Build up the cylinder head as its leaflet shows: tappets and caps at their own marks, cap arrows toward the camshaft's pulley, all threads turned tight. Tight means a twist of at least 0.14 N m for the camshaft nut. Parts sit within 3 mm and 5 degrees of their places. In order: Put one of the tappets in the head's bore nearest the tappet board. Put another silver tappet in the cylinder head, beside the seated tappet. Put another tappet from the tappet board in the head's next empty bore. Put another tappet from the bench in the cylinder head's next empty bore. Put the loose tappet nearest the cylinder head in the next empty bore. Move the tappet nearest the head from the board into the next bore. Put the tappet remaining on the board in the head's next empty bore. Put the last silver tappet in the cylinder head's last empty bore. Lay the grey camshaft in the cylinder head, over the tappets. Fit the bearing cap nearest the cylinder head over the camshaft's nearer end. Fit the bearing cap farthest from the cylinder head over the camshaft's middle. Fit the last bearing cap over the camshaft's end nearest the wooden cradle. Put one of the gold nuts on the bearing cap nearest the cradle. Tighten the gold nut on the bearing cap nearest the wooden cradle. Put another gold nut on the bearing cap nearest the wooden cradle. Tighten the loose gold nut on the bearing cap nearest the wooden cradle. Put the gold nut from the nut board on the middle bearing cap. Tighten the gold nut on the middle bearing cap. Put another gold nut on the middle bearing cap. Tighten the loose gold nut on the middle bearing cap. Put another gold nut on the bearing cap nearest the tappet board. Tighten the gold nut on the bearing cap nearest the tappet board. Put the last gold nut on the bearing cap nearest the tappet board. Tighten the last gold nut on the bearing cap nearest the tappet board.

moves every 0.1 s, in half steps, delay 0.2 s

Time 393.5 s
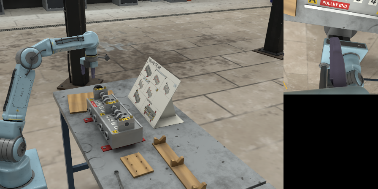C526 R437666642500600500574500433072e374623590

R481482479
hold
hold
hold
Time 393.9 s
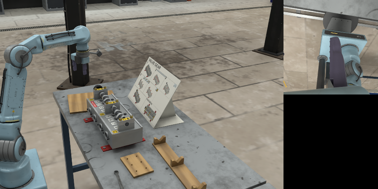C526 R430658633500600500574500433072e369617580

R500498500
hold
hold
hold
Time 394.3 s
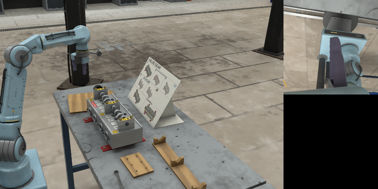C526 R430658633500600500574500433072e369617580

hold
hold
hold
hold
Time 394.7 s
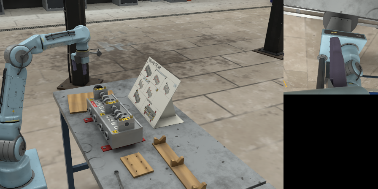C526 R430658633500600500574500433072e369617580

hold
hold
hold
hold
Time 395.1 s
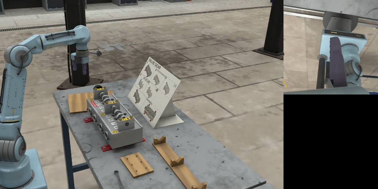C526 R430658633500600500574500433072e369617580

done
